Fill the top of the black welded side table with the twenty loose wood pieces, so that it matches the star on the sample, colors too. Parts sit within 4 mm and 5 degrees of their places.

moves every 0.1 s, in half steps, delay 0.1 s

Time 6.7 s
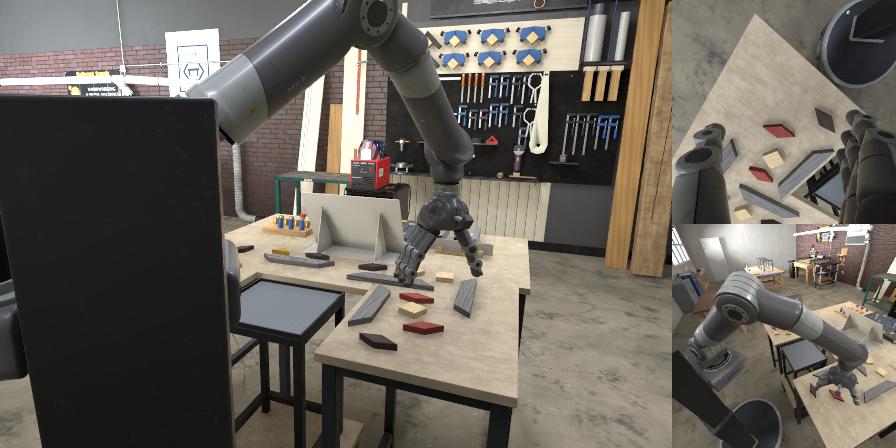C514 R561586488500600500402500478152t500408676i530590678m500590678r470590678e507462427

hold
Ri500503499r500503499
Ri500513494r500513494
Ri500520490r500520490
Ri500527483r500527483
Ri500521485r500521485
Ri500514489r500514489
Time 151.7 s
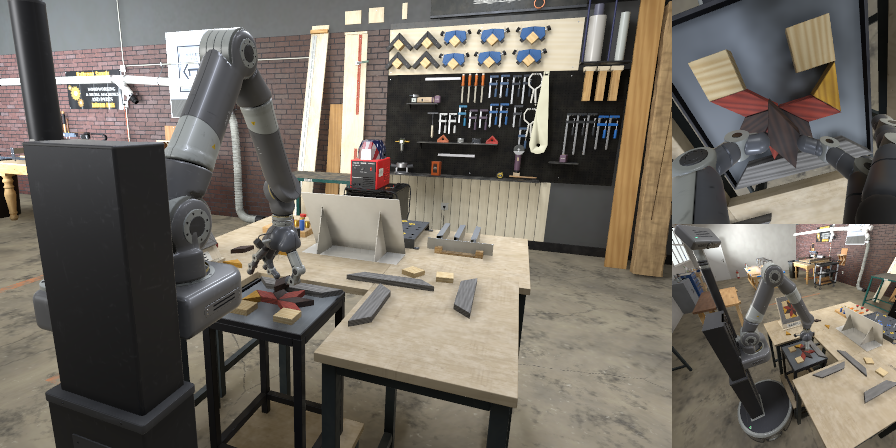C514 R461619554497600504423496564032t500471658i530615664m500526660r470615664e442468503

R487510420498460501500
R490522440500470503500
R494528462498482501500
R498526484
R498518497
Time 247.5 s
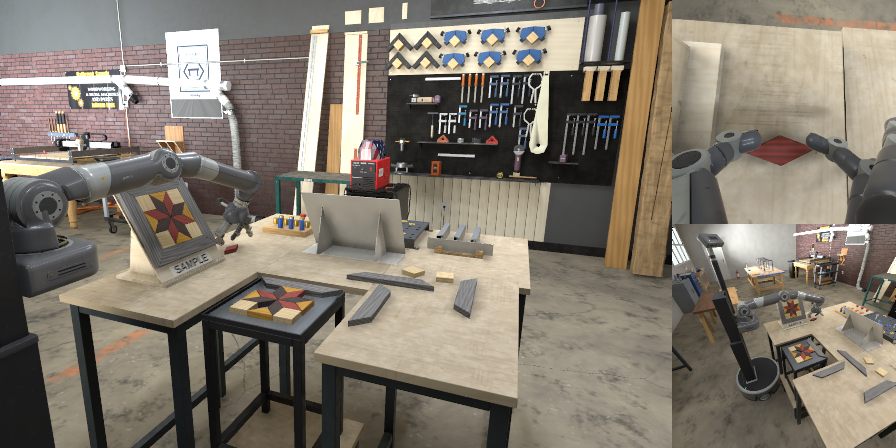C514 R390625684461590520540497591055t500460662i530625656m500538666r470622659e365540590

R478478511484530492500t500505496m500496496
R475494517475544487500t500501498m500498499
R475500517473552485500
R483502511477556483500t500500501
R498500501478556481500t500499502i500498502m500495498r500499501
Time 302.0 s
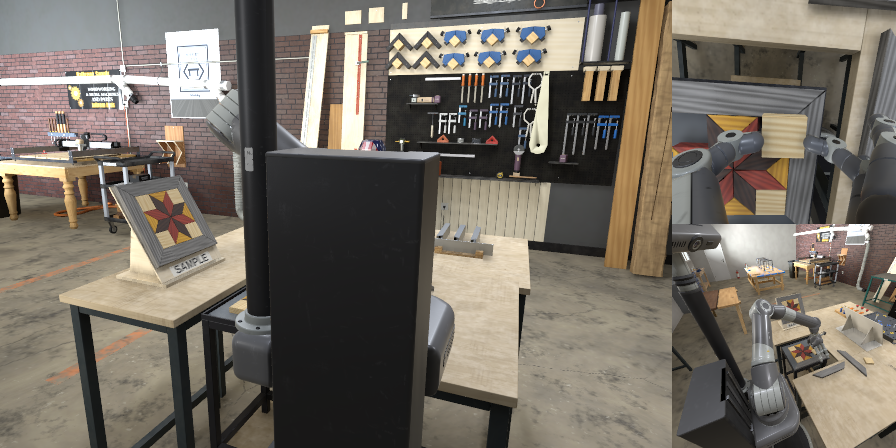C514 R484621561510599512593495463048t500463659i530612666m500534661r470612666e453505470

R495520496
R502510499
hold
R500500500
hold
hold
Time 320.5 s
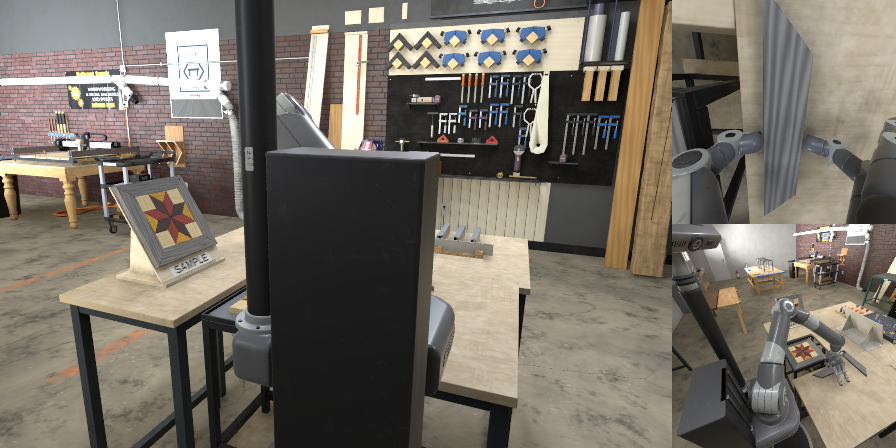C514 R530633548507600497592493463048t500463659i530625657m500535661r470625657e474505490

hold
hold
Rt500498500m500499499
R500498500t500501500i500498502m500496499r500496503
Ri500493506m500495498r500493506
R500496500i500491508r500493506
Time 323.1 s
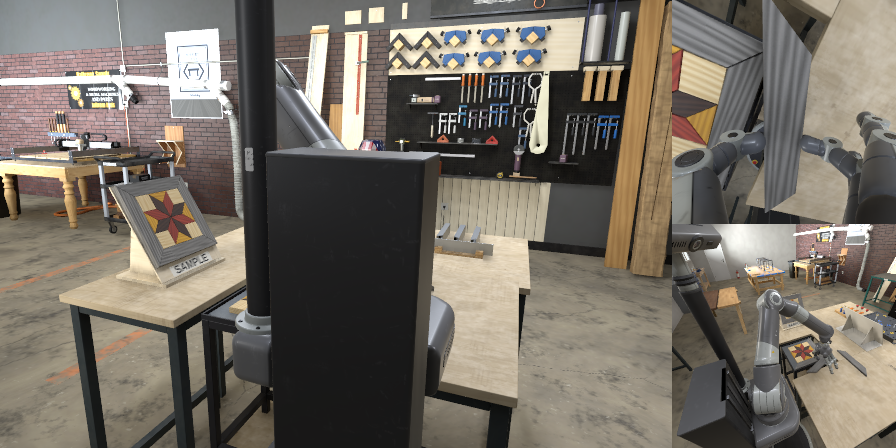C514 R508619542505600500600495502041t500466658i530602673m500530660r470601673e470490474

R406500469500450503500
R406500469500448503500e487480457
R406500469500448503500e486484458
R403500468500448503500
R404498470500450503500
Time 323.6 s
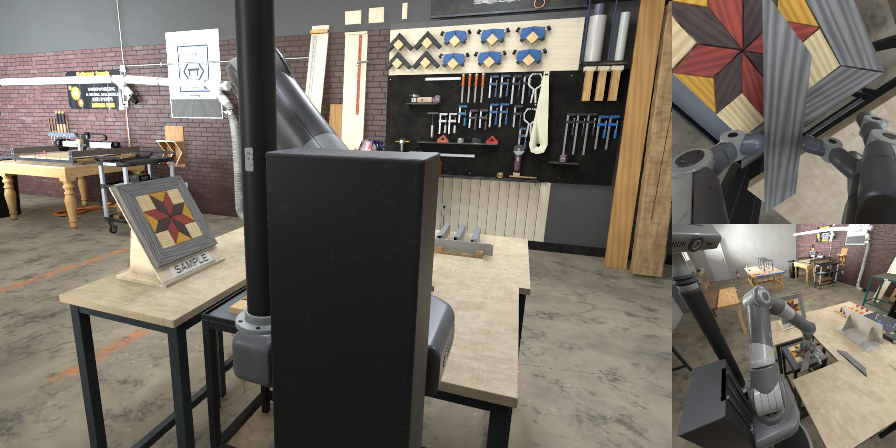C514 R481619533503600502586496550041t500466658i530602673m500530660r470602673e466484461

R406498469498450501500i500501499r500501499
R406500469500448500500
R410502471501450502500
R419506473501456502500
R437516480501466502500
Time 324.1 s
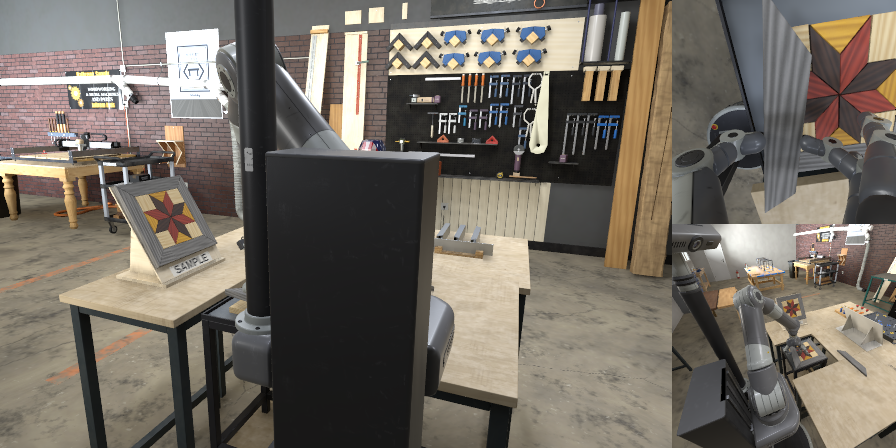C514 R455620524502600503552496585041t500466658i530602673m500530660r470602672e463481453

R456526486500478500500
R478528491500488500500
R493520498
R503510500
hold
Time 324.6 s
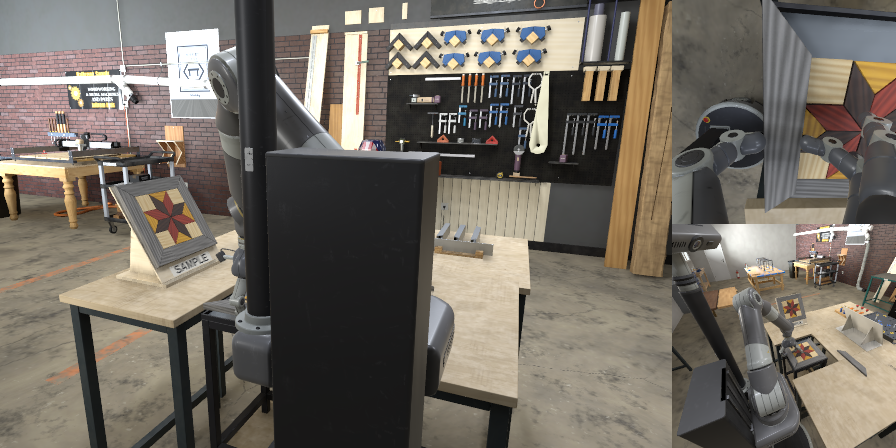C514 R447626522501600504538496592041t500466658i530603672m500530660r470603672e460485453

hold
hold
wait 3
R500502500
R497504500498500501500
R497506500
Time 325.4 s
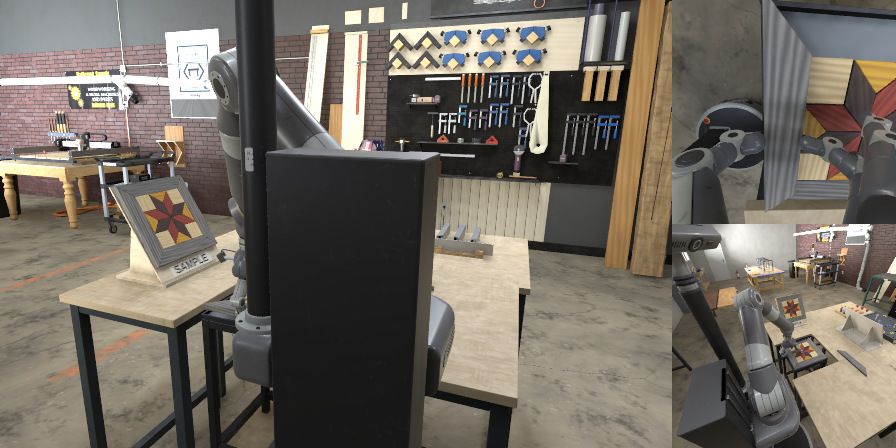C514 R447627522501600504538496592041t500466658i530603672m500530660r470603672e460485453

R500506500
R502504499
R503504500
hold
R501502502
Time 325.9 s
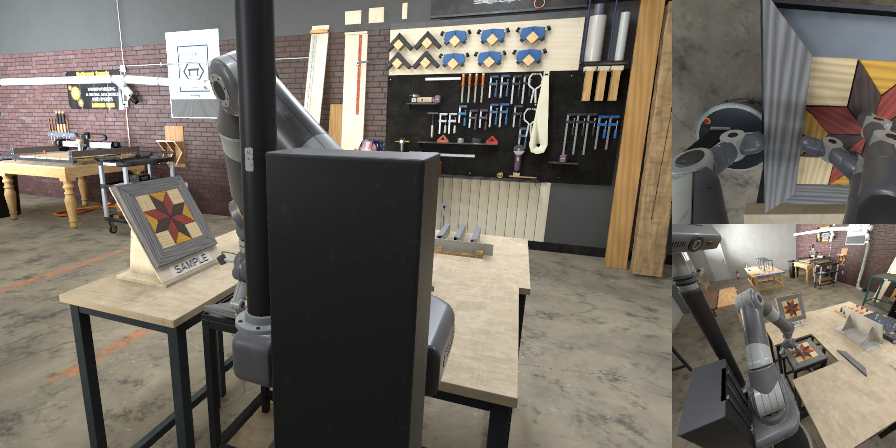C514 R447628522501600503539497592041t500466658i530603672m500530660r470603672e459486455

hold
R502502499
R502504499
R500508500
R500506500
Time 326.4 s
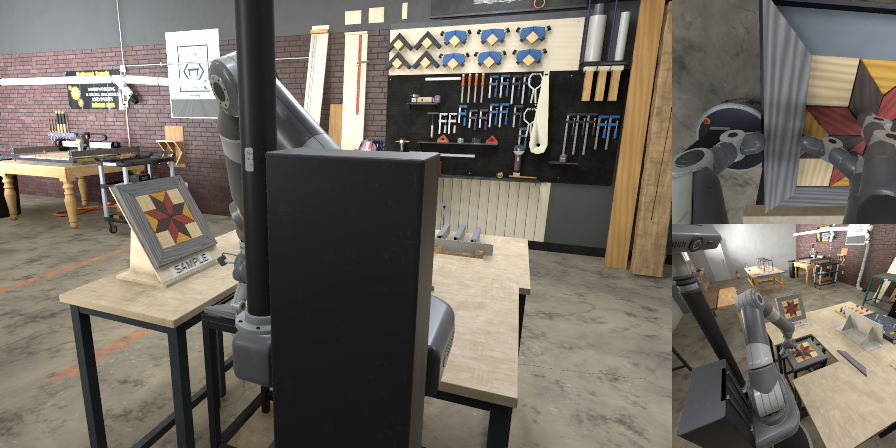C514 R447629522501600503539497592041t500466658i530603672m500530660r470603672e459486455

R500504500
R500504500
hold
hold
Rt500502499m500497499
Rt500501500m500499500
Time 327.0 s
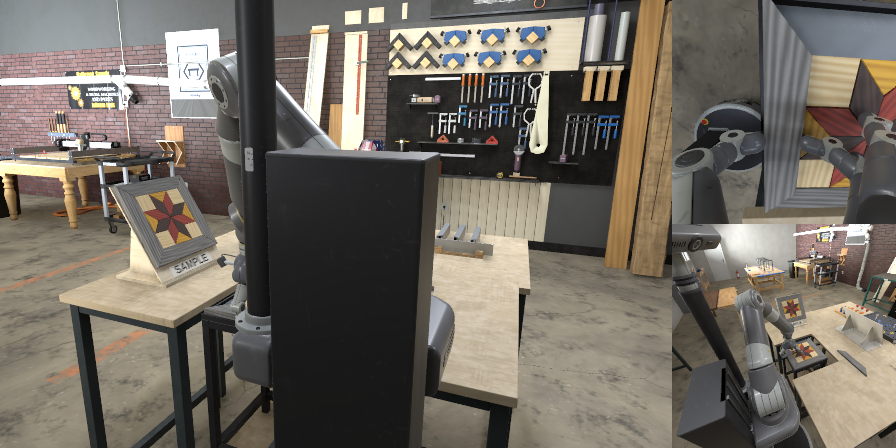C514 R447630522501600504539495592041t500466658i530603672m500530660r470604672e459486455

Rt500498500m500502500
Rt500497500m500503500
Rt500496500m500504500
hold
hold
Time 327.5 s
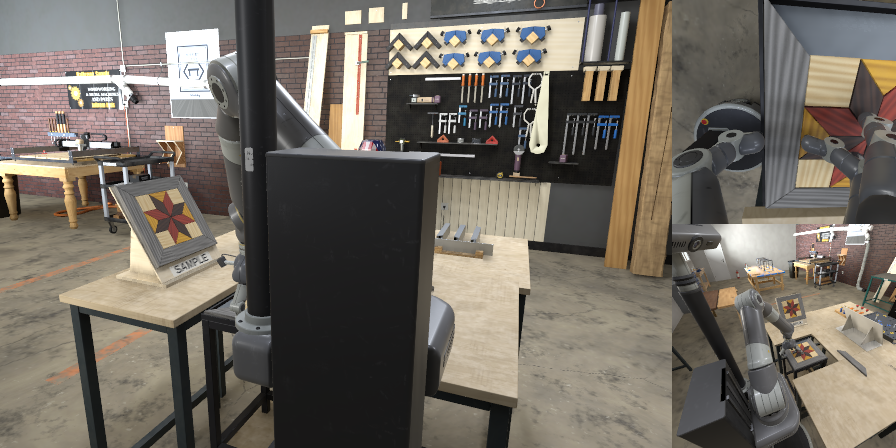C514 R447630522501600504539496592045t500464658i530603672m500532660r470604672e459486455

hold
R504486502498502501500t500499501m500501500
R513468507498508501500
R538464524497528502500i500506496m500501500r500506496e512490499
R564472537497550502500t500501500i500513491r500513492
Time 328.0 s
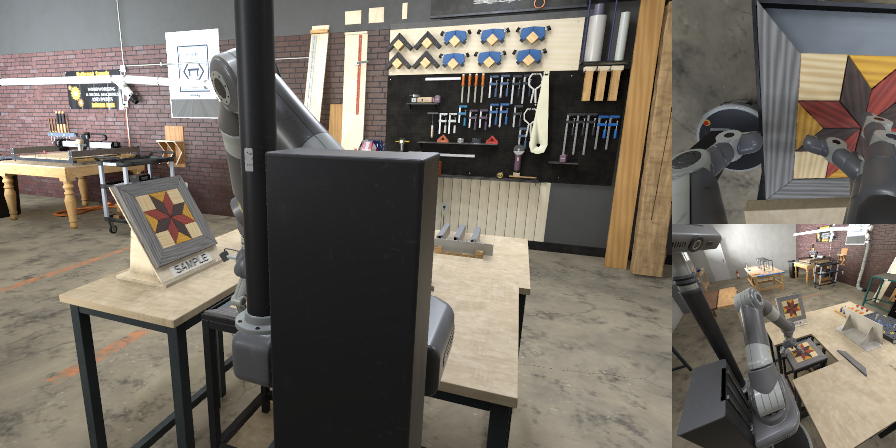C514 R449625523501600504544496590049t500462659i530603672m500534660r470603672e460485454

R575486546497560502500i500515490r500516489
R578496549497560502500i500511492r500513490
R580500549498562501500i500508494r500509493
R580502549498562501500i500507495
R580502549498562501500r500503498
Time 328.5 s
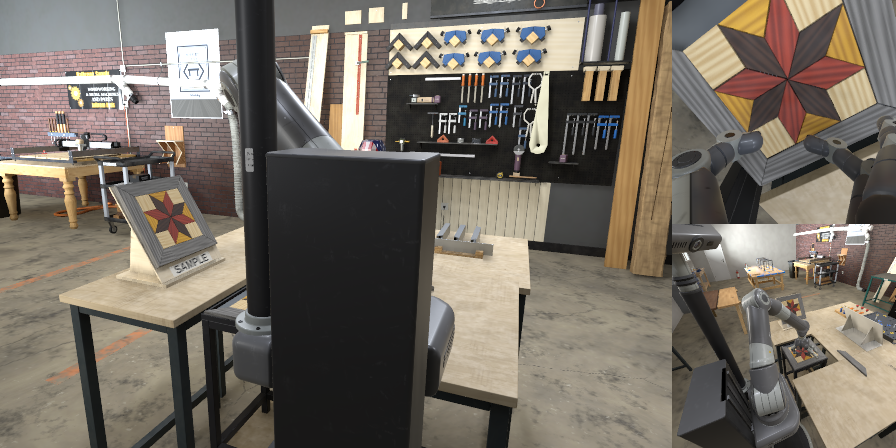C514 R471623536500600501586499550049t500462659i530621660m500535660r470623659e462487461

R580500549498562501500r500501499
R579500548498560501500
R578500549499560498500e502538546
R580502549499562498500r500503497e502542549
R579502548498562501500e512542552
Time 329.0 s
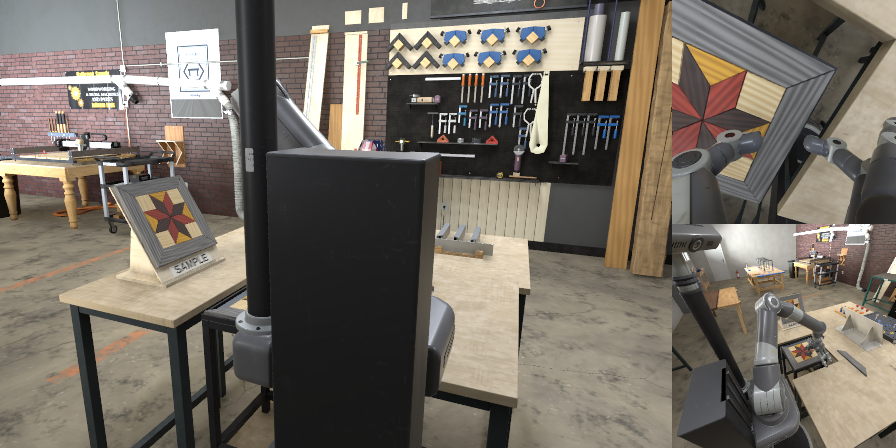C514 R493623550500600499600500492049t500462659i530624657m500535660r470621660e464495474

R580500549498562501500
R580500549499560498500r500505496
R579500548499560498500
R579502548499562498500r500502498
R580502549499562498500
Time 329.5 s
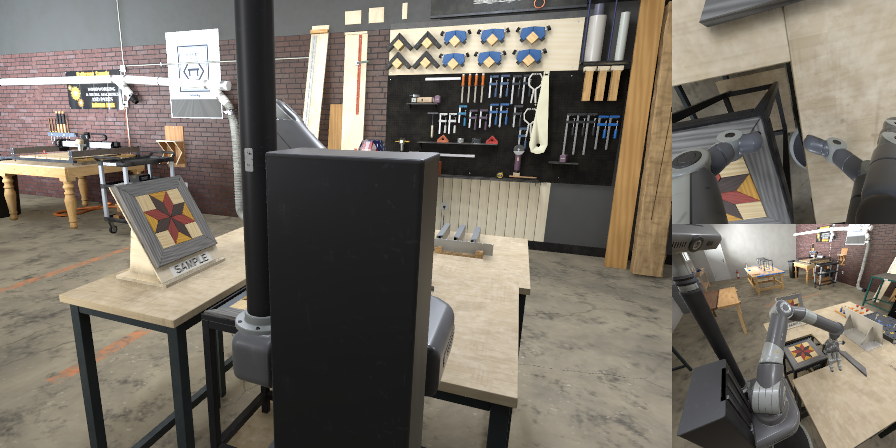C514 R515623564499600497577499436049t500462659i530624657m500535660r470625657e470508489

R579502551499560498500
R578500549499560498500
R579500548499562498500
R580502549499562498500
R579502548499560498500
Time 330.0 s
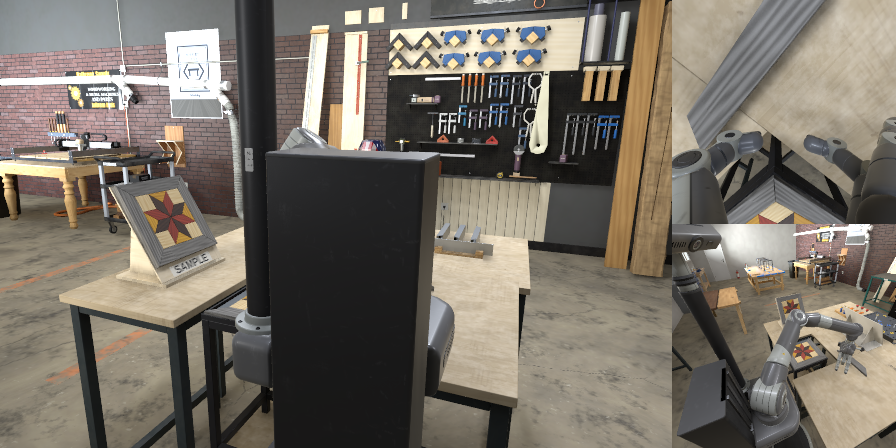C514 R537623578498600495526495403049t500462659i530624657m500535660r470625657e483522504

R578500546499558498500
R571500544499554498500
R561500537500546497500
R547502529500536497500
R533502520500524497500
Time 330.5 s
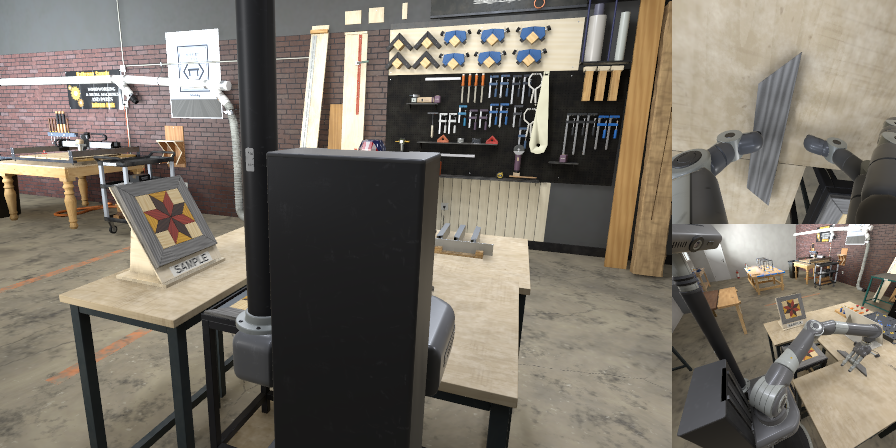C514 R557624590498600493474493404049t500462659i530624657m500535660r470625657e502536513

R520504513502516499500
R509500506
hold
hold
R498500501500500500500
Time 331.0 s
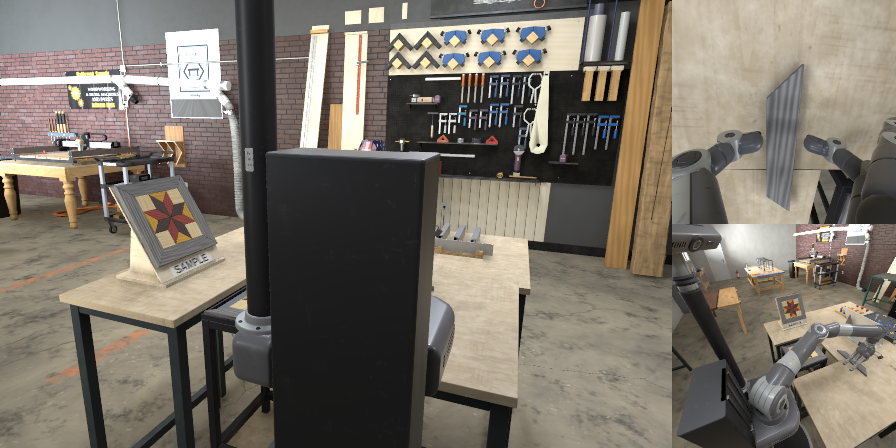C514 R561624592498600494465493407049t500462659i530624657m500535660r470625657e509539515

hold
hold
R485504507e490514500
R467508513e486516501
R455514517
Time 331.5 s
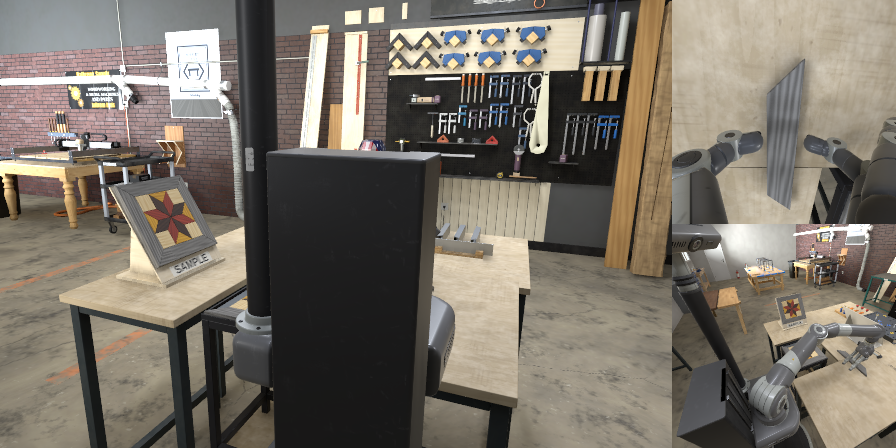C514 R558625593497600493465493407049t500462659i530624657m500535660r470625657e508540515

R455514517
R461524515
R470532510
R485528507
R497518502
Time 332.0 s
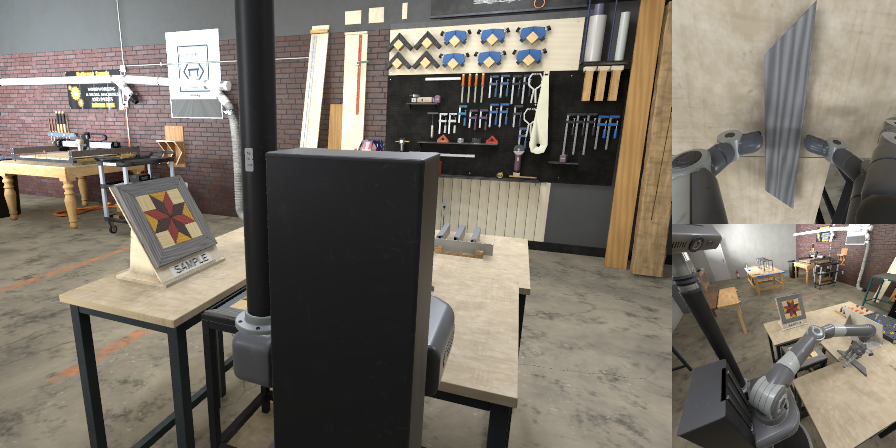C514 R548631597498600493465493407049t500462659i530624657m500535660r470625657e505545515

R502510499
hold
hold
R500500500
hold
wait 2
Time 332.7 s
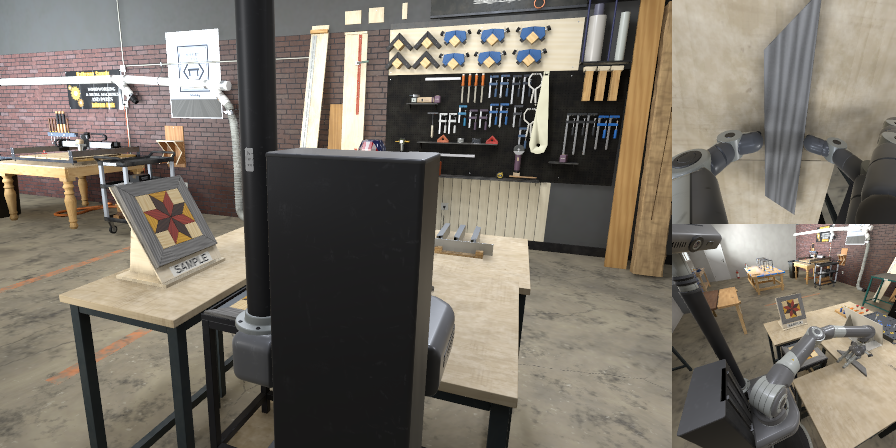C514 R548633597498600493465493407049t500462659i530624657m500535660r470625657e505546515

R500498500500498500500t500505499m500495500
R502498499
hold
Rt500499500m500498499
R500498500t500500499i500498502m500495498r500496504
Rt500501499i500493506r500493506
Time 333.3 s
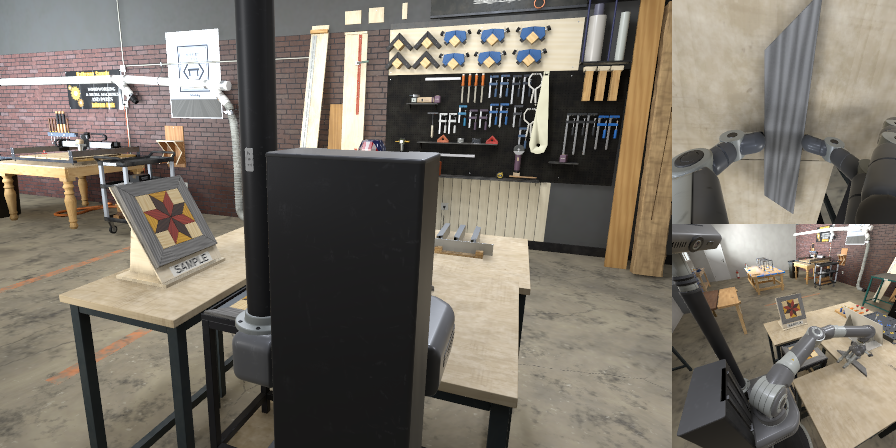C514 R548633597498600493465493406044t500465659i530624657m500532661r470625657e505546515

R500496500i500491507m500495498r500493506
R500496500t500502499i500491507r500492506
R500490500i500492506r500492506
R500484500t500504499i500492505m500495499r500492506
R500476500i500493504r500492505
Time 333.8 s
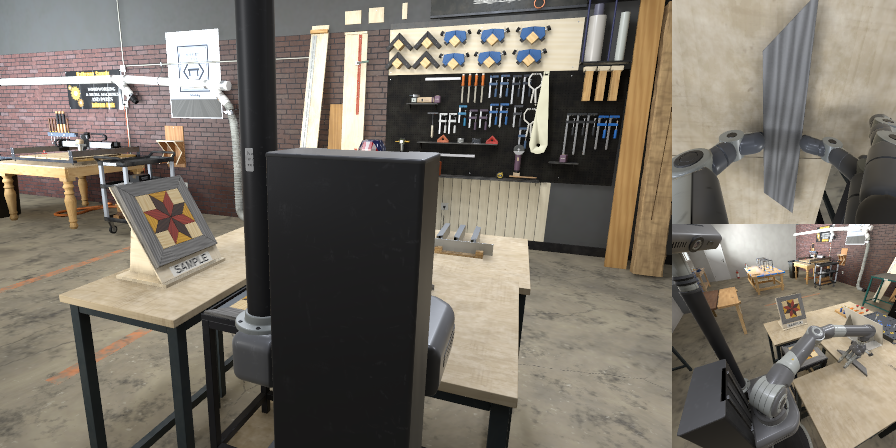C514 R548631597498600493465493406041t500465658i530612667m500529660r470613666e505545515

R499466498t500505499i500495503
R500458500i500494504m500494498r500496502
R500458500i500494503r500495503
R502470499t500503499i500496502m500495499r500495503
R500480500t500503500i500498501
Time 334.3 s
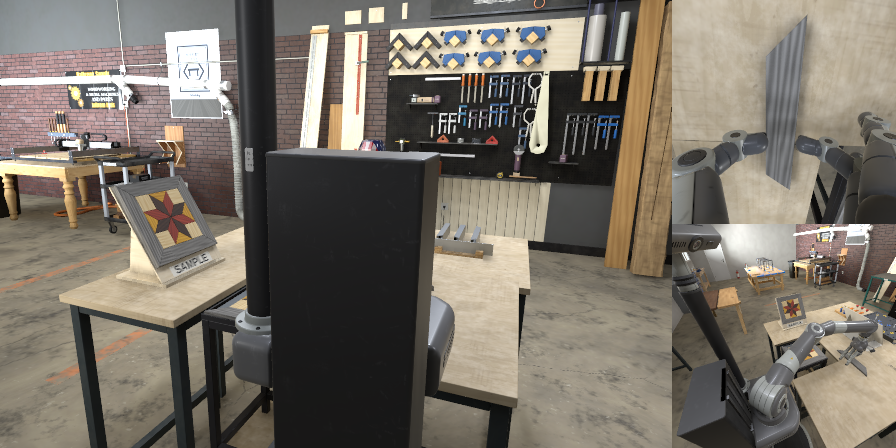C514 R548621597498600494465493406032t500469657i530602673m500524658r470604672e504540515

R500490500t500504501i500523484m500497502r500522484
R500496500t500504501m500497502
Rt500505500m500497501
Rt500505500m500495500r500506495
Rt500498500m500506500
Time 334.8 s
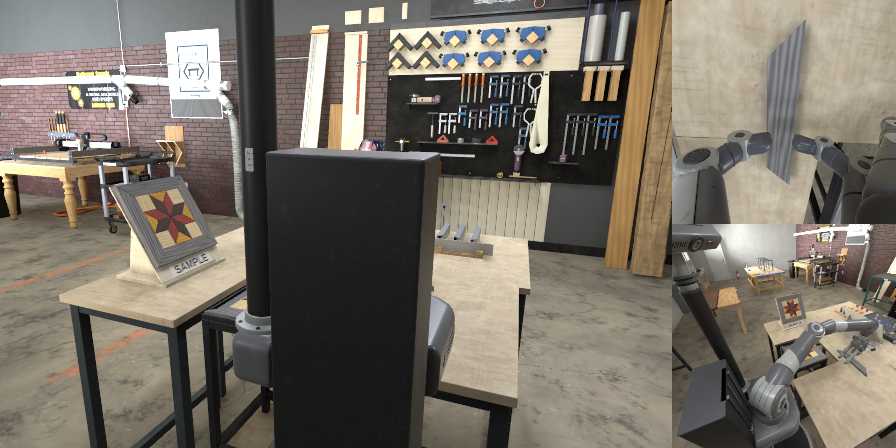C514 R548619597498600493465493406022t500474658i530623658m500520660r470624658e504538514

Rt500488500i500501499m500516500
Rm500516501
hold
Rt500496500
hold
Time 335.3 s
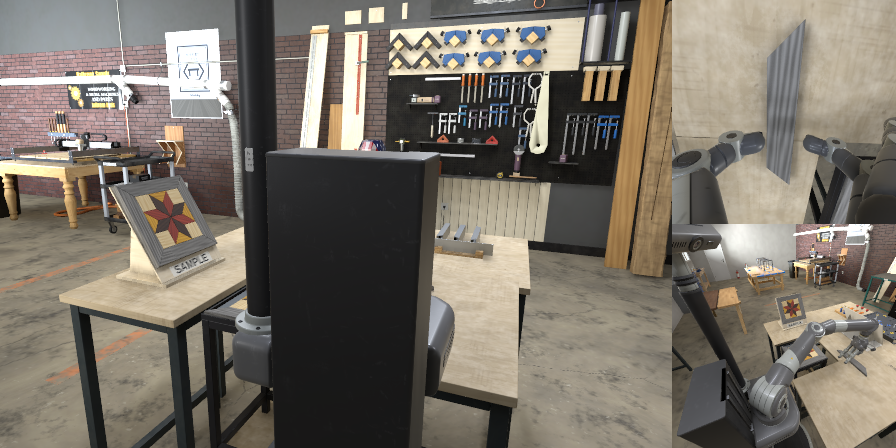C514 R548619597498600493465493406047t500464658i530624657m500534661r470625657e505538514

hold
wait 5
R518506494
R536512488
R548518484
R551518484
